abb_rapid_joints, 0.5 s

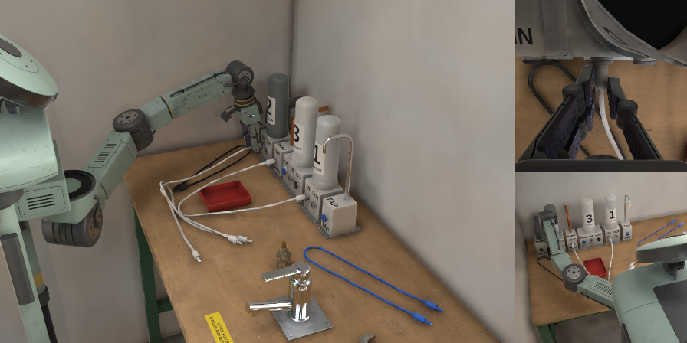R joints -59 100 78 53 -92 -95 4, 822 351 64, 18 0 -98, 0 -100 0, 13. Torso joints 581. Base. Camera 202 -1207 949, 33 80 -51, 93 -37 1
MoveAbsJ [-59.4,100.2,78.5,53.3,-92.3,-94.8,4.5], vmax, fine, tool0;
g_MoveTo 12.8;
Set_torso [580.6];
Set_base [0.0,0.0,0.0];

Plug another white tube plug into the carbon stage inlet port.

MoveAbsJ [-60.3,100.5,79.0,54.6,-92.9,-94.9,4.1], vmax, fine, tool0;
g_MoveTo 0.0;
Set_torso [581.5];
Set_base [0.3,0.0,0.0];
